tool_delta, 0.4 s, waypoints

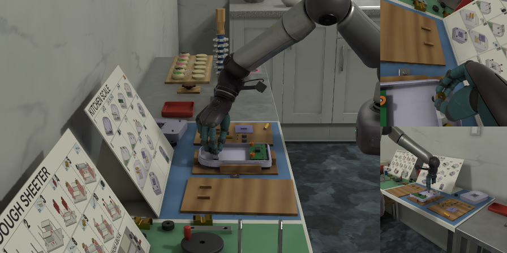R 59 587 1506, 1 100 0, -66 1 -75, 9, tips 16 35 123, 24 59 125, 6 59 124, -9 40 60, -21 40 54. Base. Camera 641, -1 33 94, 100 2 0

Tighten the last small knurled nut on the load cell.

R500502500500500524491t502526489i497487495m499487494r499501496l500501497 B500500500
